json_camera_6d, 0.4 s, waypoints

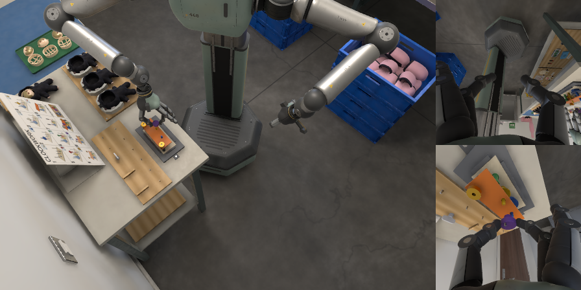R -266 -96 1423, 14 72 69, 97 -22 4, 22, tips 0 -20 145, 23 78 145, 0 19 146, -23 86 142. L 253 -109 1404, -23 10 97, -79 57 -25, 44, tips 0 31 144, 23 -101 131, 0 -30 146, -23 -102 129. Base. Camera 2175, -1 -42 -91
{"right": {"position": [-0.266, -0.096, 1.423], "rotation": [-0.180, -0.663, 0.727, 0.974, -0.222, 0.039], "gripper": 0.022, "thumb": [0.000, -0.020, 0.145], "index": [0.023, 0.078, 0.145], "middle": [0.000, 0.019, 0.146], "ring": [-0.023, 0.086, 0.142]}, "left": {"position": [0.253, -0.109, 1.404], "rotation": [0.573, 0.818, 0.056, -0.785, 0.567, -0.249], "gripper": 0.044, "thumb": [0.000, 0.031, 0.144], "index": [0.023, -0.101, 0.131], "middle": [0.000, -0.030, 0.146], "ring": [-0.023, -0.102, 0.129]}, "base": [0.000, 0.000, 0.000]}

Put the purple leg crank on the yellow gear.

{"right": {"position": [-0.273, -0.091, 1.445], "rotation": [-0.166, -0.665, 0.728, 0.978, -0.205, 0.035], "gripper": 0.007, "thumb": [0.000, -0.008, 0.141], "index": [0.023, 0.079, 0.145], "middle": [0.000, 0.000, 0.138], "ring": [-0.023, 0.089, 0.140]}, "left": {"position": [0.253, -0.108, 1.404], "rotation": [0.573, 0.818, 0.056, -0.785, 0.567, -0.248], "gripper": 0.044, "thumb": [0.000, 0.031, 0.144], "index": [0.023, -0.103, 0.129], "middle": [0.000, -0.029, 0.146], "ring": [-0.023, -0.102, 0.129]}, "base": [0.000, 0.000, 0.000]}
